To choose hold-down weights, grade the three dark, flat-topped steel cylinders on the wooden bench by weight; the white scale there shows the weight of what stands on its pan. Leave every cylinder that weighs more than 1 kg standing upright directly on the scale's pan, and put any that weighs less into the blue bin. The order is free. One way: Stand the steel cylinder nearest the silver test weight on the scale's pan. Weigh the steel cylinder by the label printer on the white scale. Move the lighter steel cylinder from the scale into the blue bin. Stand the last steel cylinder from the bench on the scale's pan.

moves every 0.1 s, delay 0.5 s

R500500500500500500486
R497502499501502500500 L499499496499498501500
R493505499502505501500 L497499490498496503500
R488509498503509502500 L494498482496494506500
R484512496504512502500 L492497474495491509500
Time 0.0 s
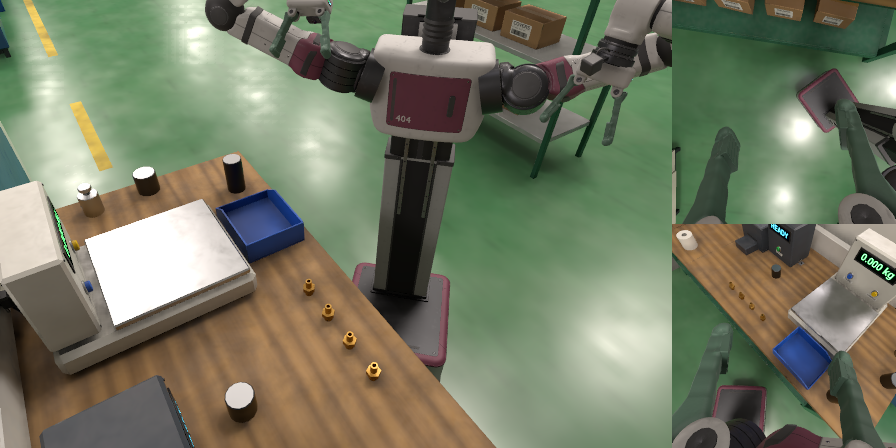C542 R479603485482565427407514535100e435593524 L609621439477596482419492557100e667594478

R481514496505514502500 L491497469494489511500
R478516496505516503500 L490497466493488512500
R476517496506517503500 L490496465492489513500
R475518496506517503500 L490495465492489514500
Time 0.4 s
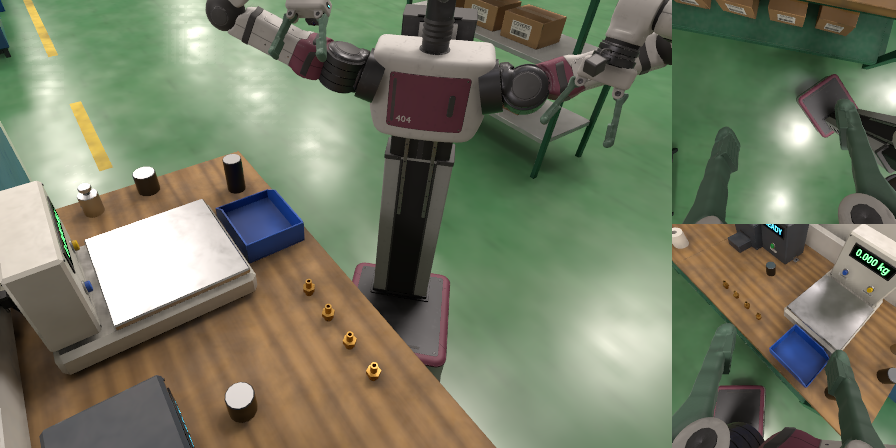C542 R477605484477567429409512540091e436594525 L608620436475594479417490554100e667593478

R475518497506516504500 L491495466493489514500
R475518498506516504500 L491496467493490514500
R474519499506516503500 L492496471493492513500
R474520499506517503500 L494496476493493512500
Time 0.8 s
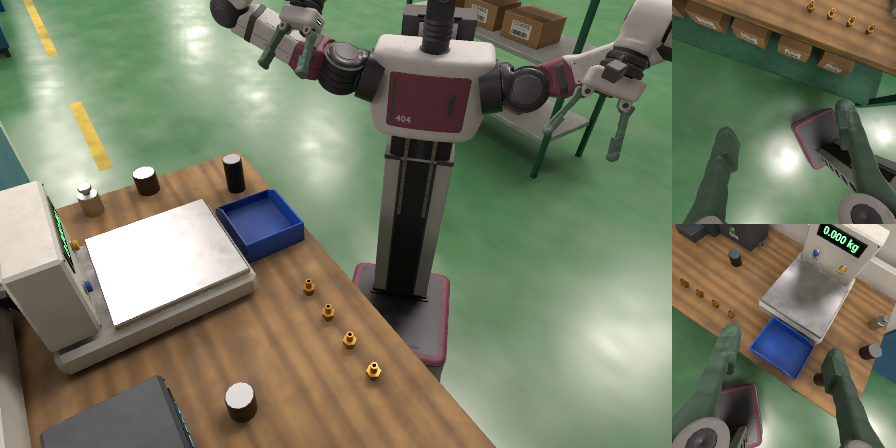C542 R468612482460571442420505560086e437594530 L604619422464587465411480541100e666591479

R472522499506517504500 L496497480495494510500
R472522501505516505500 L498498487496496507500
R471525501505516505500e500498493 L498498492497498504500
R469527502505517504500e505490497
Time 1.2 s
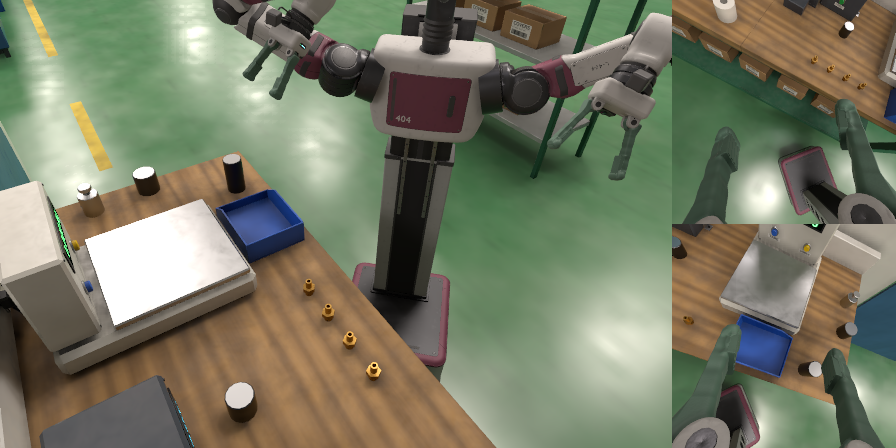C542 R456620481444573461438494578086e438593533 L600618408454574451411465530100e665590478

R467528504504517504500
R467529505503516505500e492510489
R466530505502515504500e498502491
R463532506501515504500e502495491
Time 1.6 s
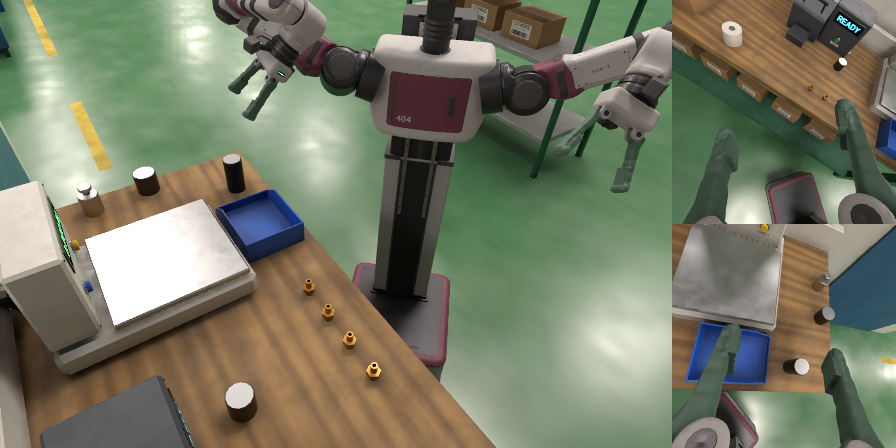C542 R444630481432572484460483590086e438592531 L599616401449564443414456527100e665591477

R462533508500514504500e501496490
R462533510499513503500e499501490
R461533511497512503500e498504491
R461532512496510503500e496508494
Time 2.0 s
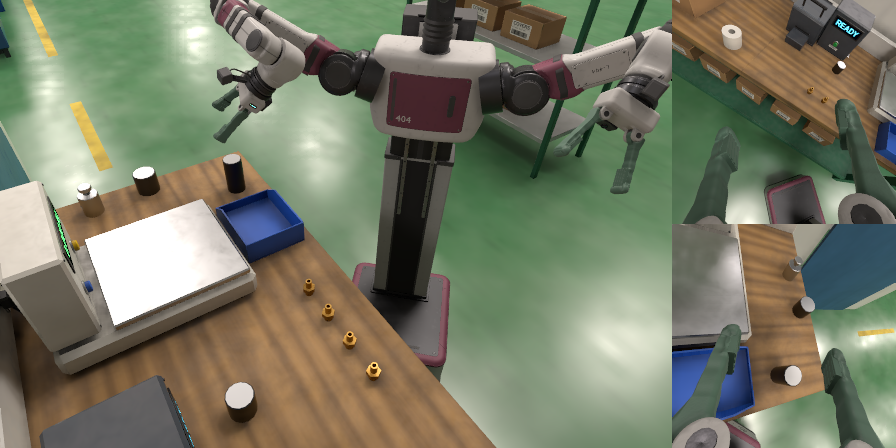C542 R429643483426567506486475596086e437592527 L598616400449563442415455527100e665591477

R461532514495509502500e492517502
R461531515493508502500e492518505
R461530517492507502500e495512502
R462529518491506502500e497508500
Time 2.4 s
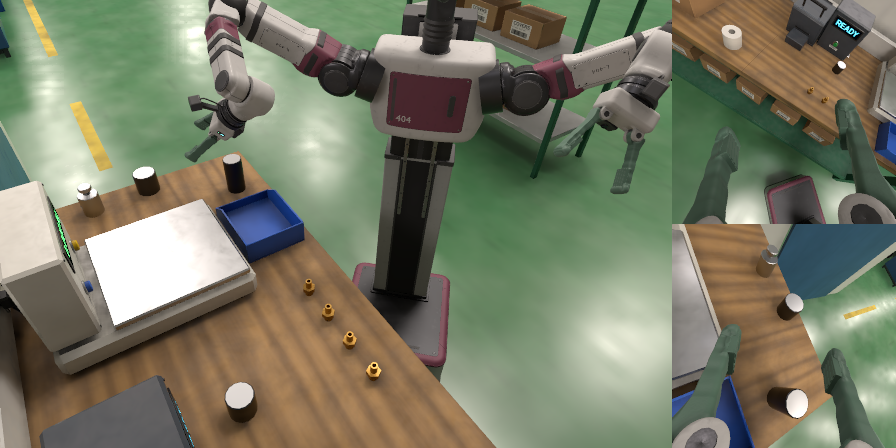C542 R412658487426563523508475596086e438592523 L598616400449563442415455527100e665591477

R464525517491504502500e499504496
R469521516492503501500e498506500
R475516513492502501500e497508505
R482512510493501501500e498507507
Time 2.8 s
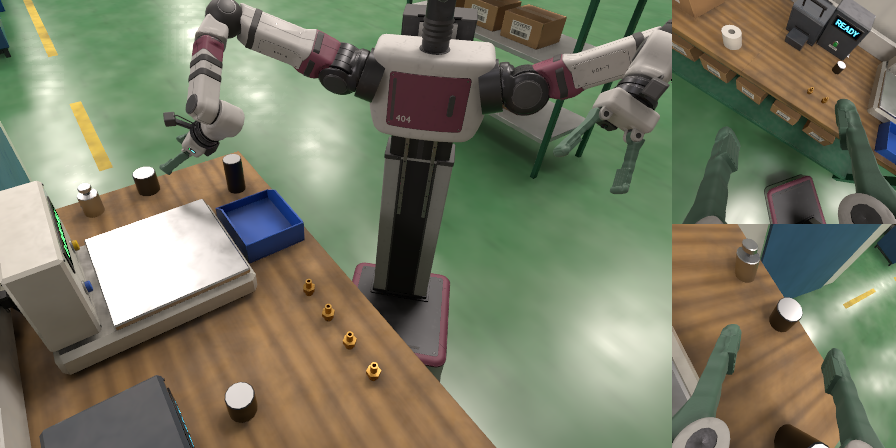C542 R395672494427562528522483596086e435597523 L598616400449563442415455527100e665591477

R489508507e498505505
R495503503498500500500e499503503
Re500501501
Re500500500
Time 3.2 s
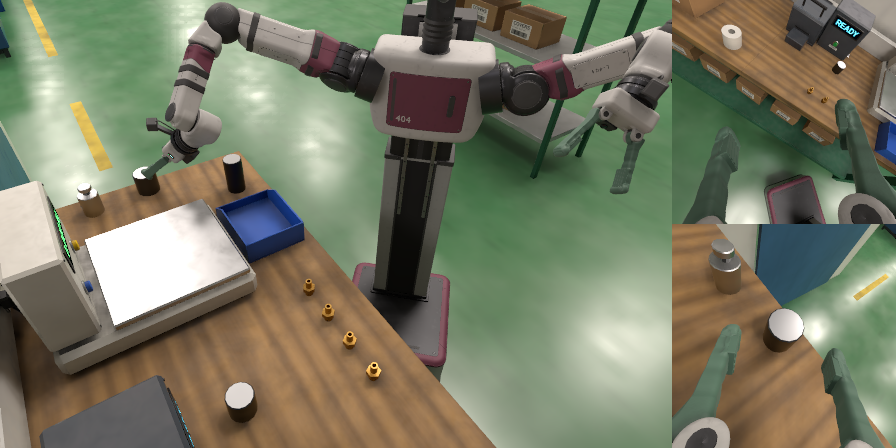C542 R380682502427564525528495596086e434600523 L598616400449563442415455527100e665591477

Re500501500
Re500500500
Re500500499
R498501501
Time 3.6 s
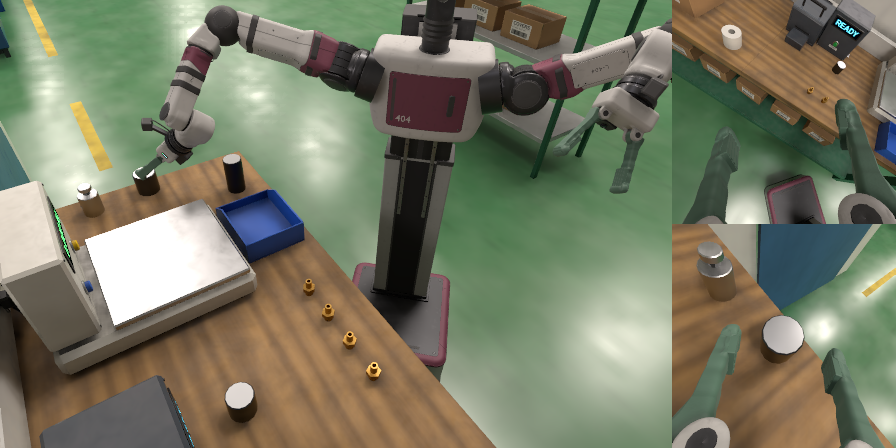C542 R376685504427564522528500596086e433603525 L598616400449563442415455527100e665591477

R496503502
R492509503
R486517506
R482522507
R482522507
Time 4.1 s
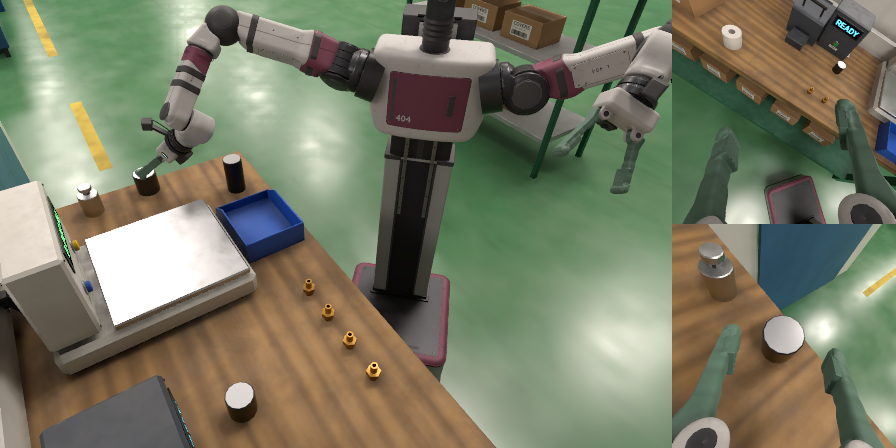C542 R376685504427564522528500596086e433602525 L598616400449563442415455527100e665591477

R484520506
R487516504
R490512503500500501485
R492509503
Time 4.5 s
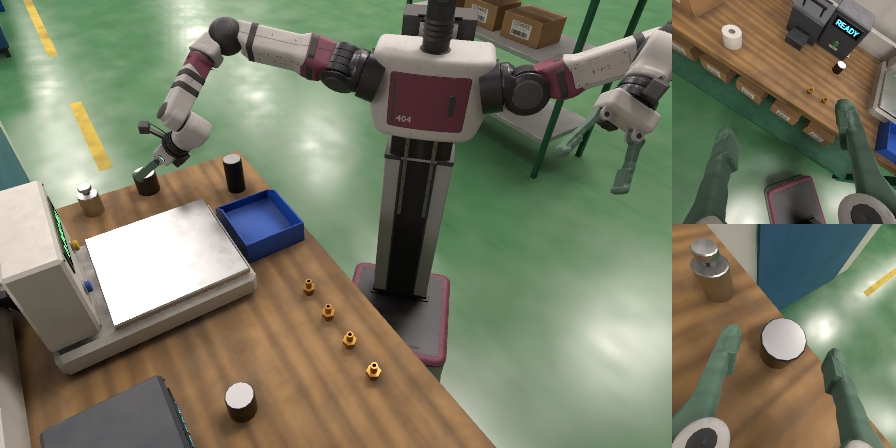C542 R372689506427565522529500596086e432614534 L598616400449563442415455527100e665591477

R494506502
hold
hold
R500499500500500500460
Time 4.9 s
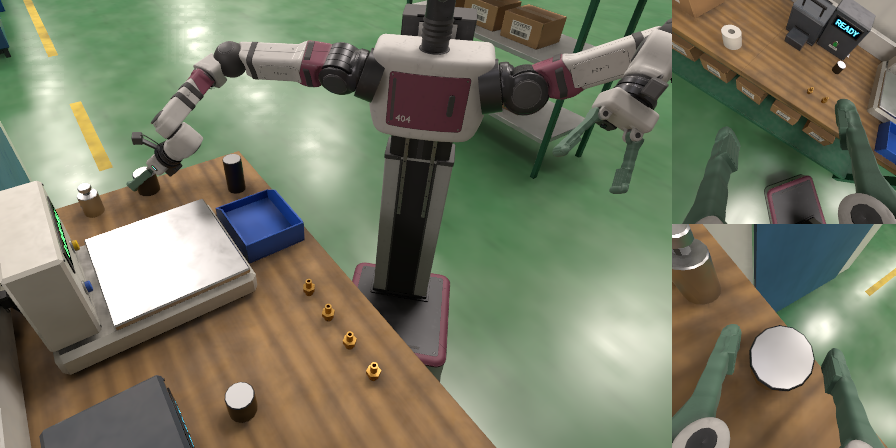C542 R365698508427565522529500596086e432629539 L598616400449563442415455527100e665591477

R500499500500500500460
R500500500500500500460
R500500501500500500460
R500500501500500500490
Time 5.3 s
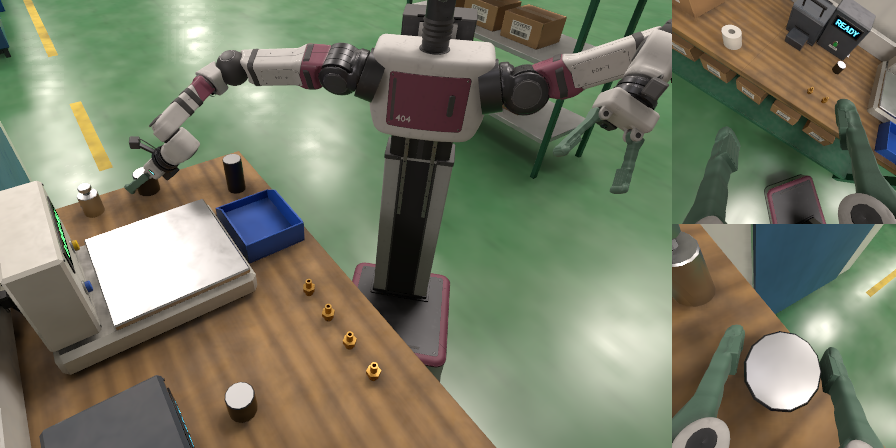C542 R362701509427564522529500596076e432633539 L598616400449563442415455527100e665591477

R500500501500500500490
R500500501500500500490
hold
hold
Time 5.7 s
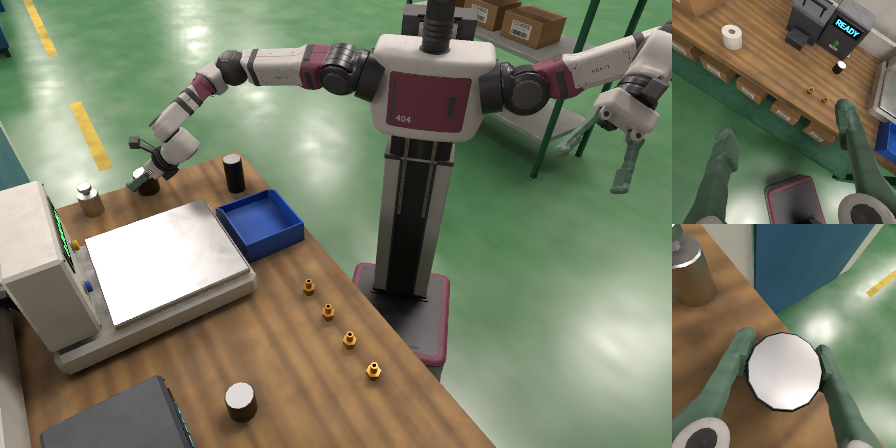C542 R362700509427564522529500596060e432633539 L598616400449563442415455527100e665591477

hold
hold
R500494502
R500488502
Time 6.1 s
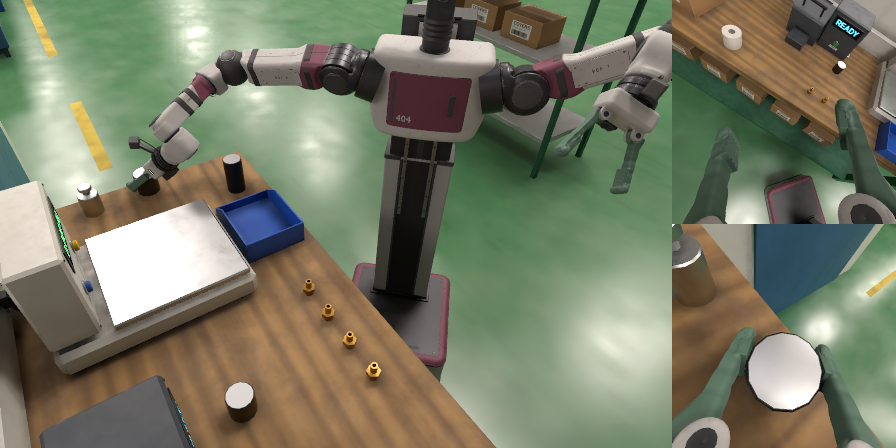C542 R362700509427564522529500596059e432633539 L598616400449563442415455527100e665591477

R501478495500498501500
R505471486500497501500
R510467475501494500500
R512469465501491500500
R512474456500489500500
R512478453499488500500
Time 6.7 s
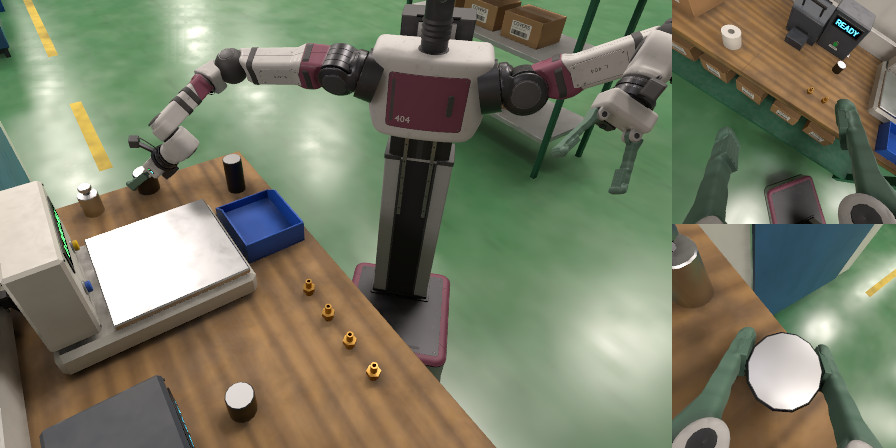C542 R362700510427565522529500596059e432631539 L597616400449564442415456527100e665591477

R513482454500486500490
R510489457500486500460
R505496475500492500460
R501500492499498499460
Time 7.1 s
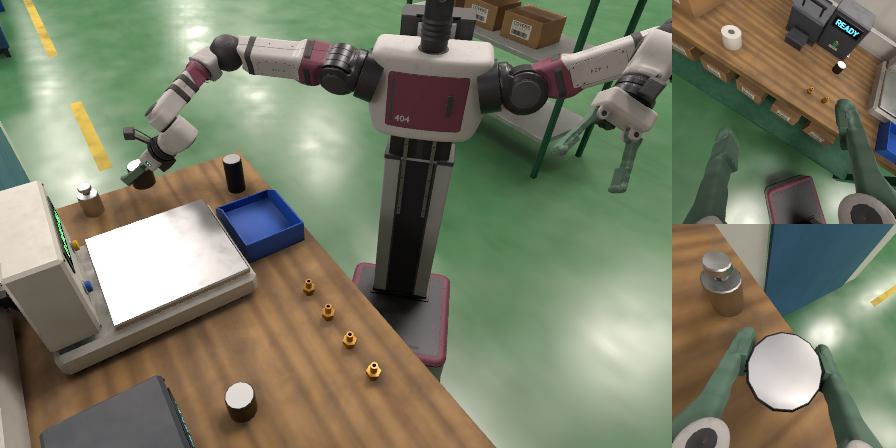C542 R364689500425564516520499598059e431622536 L598616400449563442414456527100e665592476

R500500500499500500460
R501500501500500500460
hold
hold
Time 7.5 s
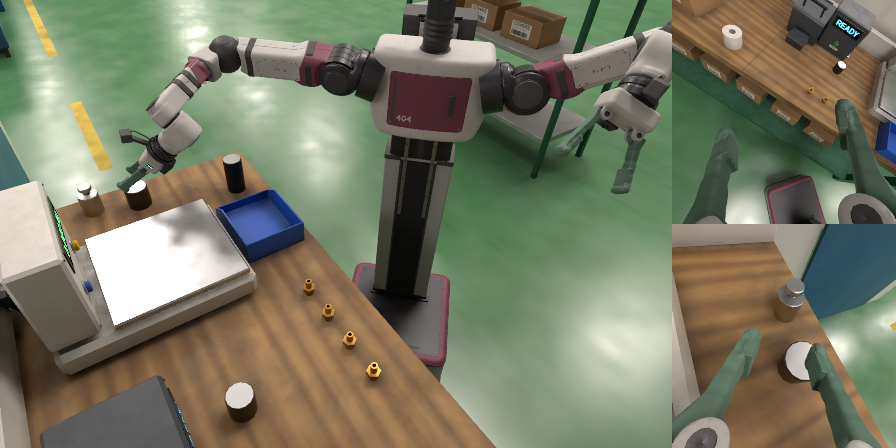C542 R369680479423564501500499600049e430623531 L599616400449563442415455527100e665591477

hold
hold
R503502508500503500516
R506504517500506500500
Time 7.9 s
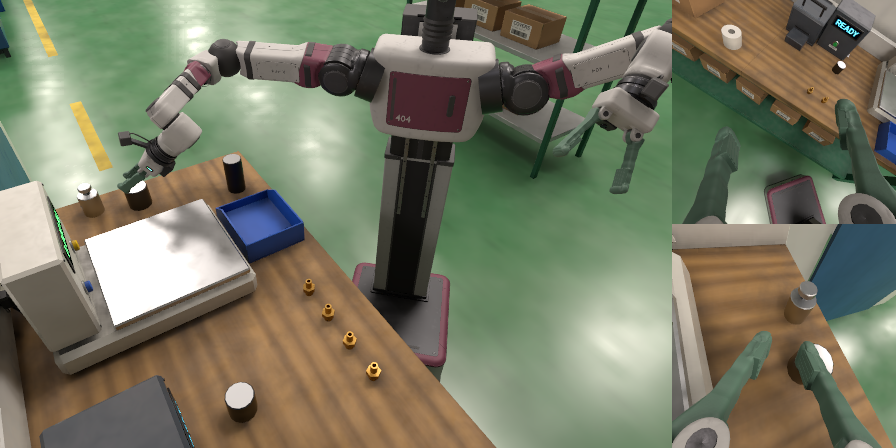C542 R370680477423564499498499600024e430624531 L598616400449563442415455527100e665591477

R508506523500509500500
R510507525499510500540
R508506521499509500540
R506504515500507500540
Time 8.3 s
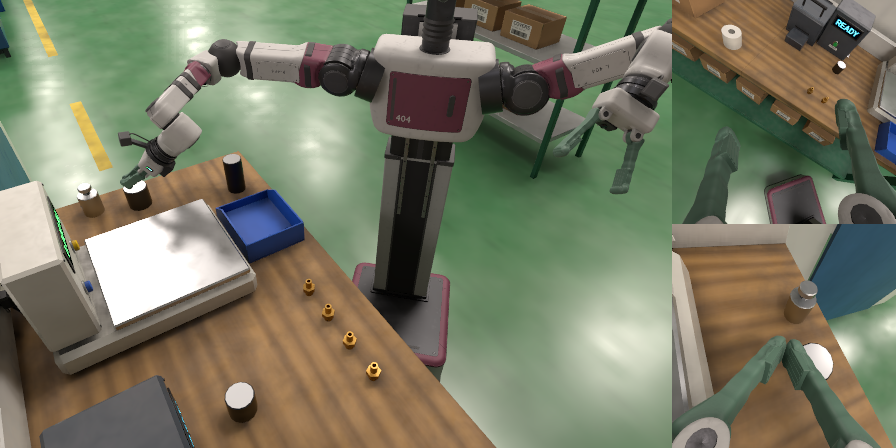C542 R370680477423564499498499600000e430624531 L598616400449563442415455527100e665591477

R503502508500504500540
R501501503500501500540
R500500501500500500540
R500500500500500500540
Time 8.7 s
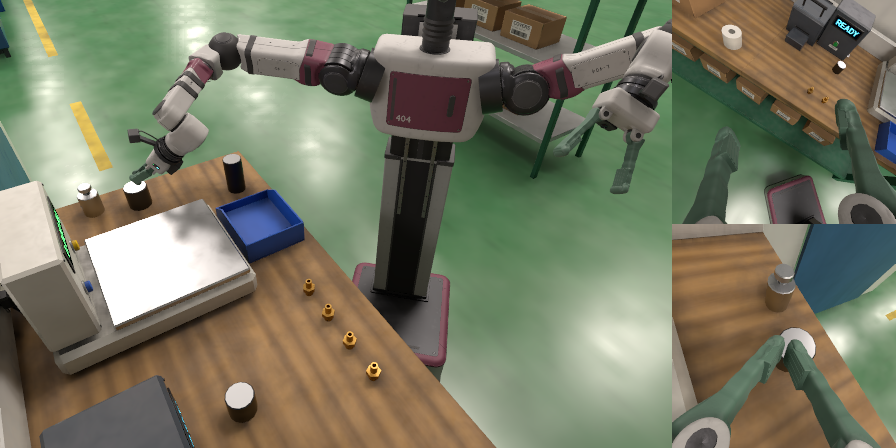C542 R373683486424564508510500599006e430619533 L598616400449563442415455527100e665591477

R500500500501500499536
hold
R500500500500500500500
hold
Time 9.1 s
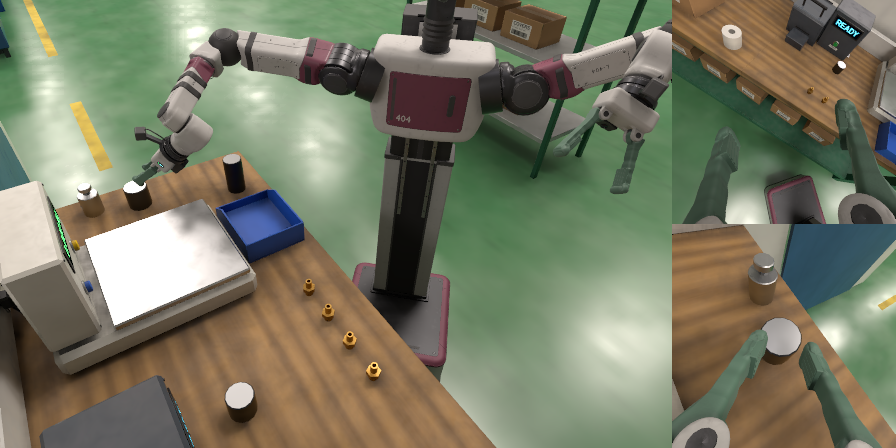C542 R375684491424564512517501599041e431618533 L598616400449563442415455527100e665591477

hold
R496504500
R490511501
R484519502
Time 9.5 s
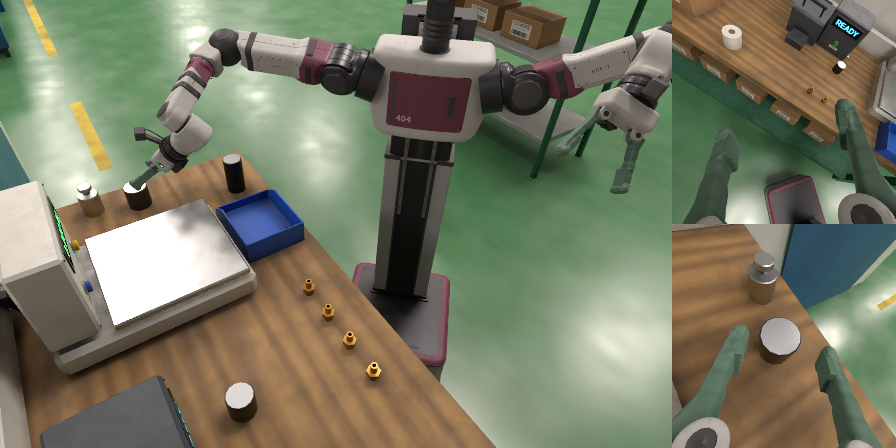C542 R375684491425564513516500599077e431618533 L598616400449563442415455527100e665591477

R479525503
R479525504500500500500 L499500500
R483522503500500500485
R487516502
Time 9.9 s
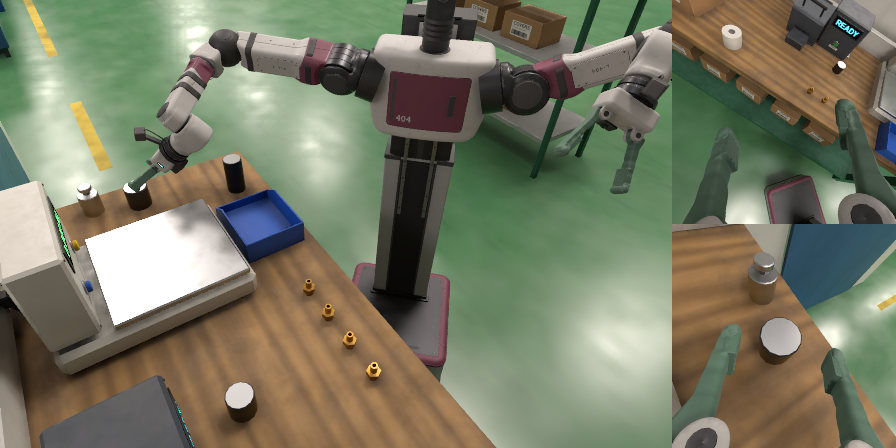C542 R374685491425564513517500599086e431620533 L598616400449563442415455527100e665591477

R490512501
R494507501
hold
hold
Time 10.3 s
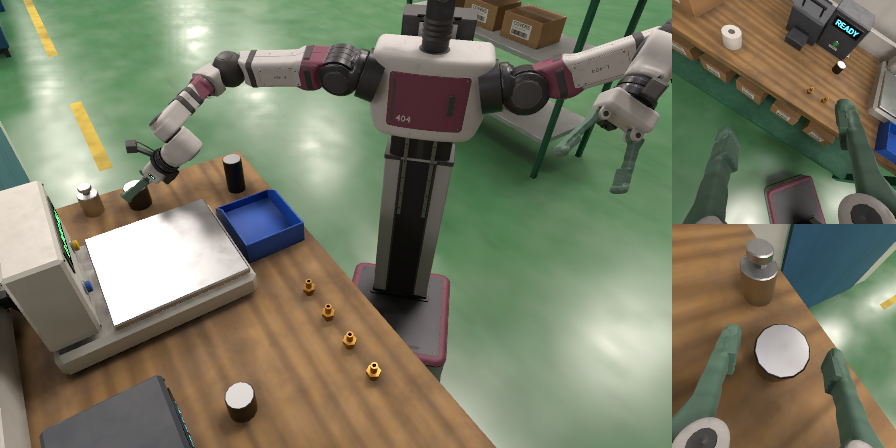C542 R366694492425565513517500599086e431634534 L598616400449563442415455527100e665591477

R500500501500500500460
R500500501500500500460
R500500500500500500460
R501499500500500500460
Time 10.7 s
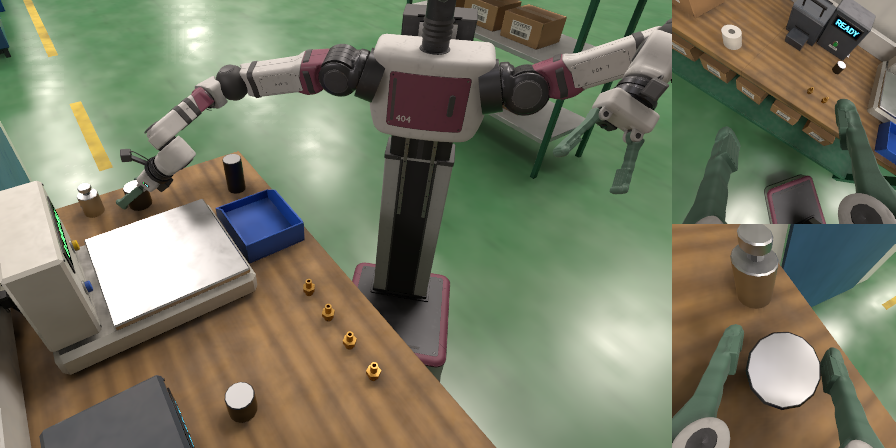C542 R361700492425565513517500599078e432641532 L598616400449563442415455527100e665591477

R501499500500500500490
R500499500500500500490
R500499500500500500490
hold
